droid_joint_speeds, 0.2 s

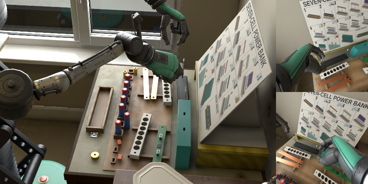R joints 65 26 -66 80 53 -53 55, 612 4 992, -3 45 -89, 100 7 1, 24, tips 15 27 123, 23 66 125, 6 67 124, -10 40 66, -21 39 59. L joints 89 52 -102 79 92 -30 37, 629 220 981, 2 -46 -89, -100 -5 0, 24, tips 15 -27 123, 23 -66 125, 6 -67 124, -10 -40 65, -21 -39 59. Torso joints 330. Base. Camera 640 -1021 1714, -9 79 -61, 99 11 0

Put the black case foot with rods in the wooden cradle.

[0.01, -0.28, 0.00, -0.50, 0.12, 0.20, -0.26, 0.88, 0.005, 0.078, -0.020, -0.008, -0.042, -0.010, 0.000, -0.042, -0.015, 0.004, 0.000, -0.017, -0.001, 0.004, -0.013, -0.43, -0.21, 0.36, -0.57, 0.79, 0.10, -0.83, 0.88, 0.005, -0.078, -0.020, -0.008, 0.042, -0.010, -0.002, 0.042, -0.015, 0.000, 0.000, -0.011, -0.001, -0.004, -0.013, 0.000, 0.000, 0.000, 0.00]
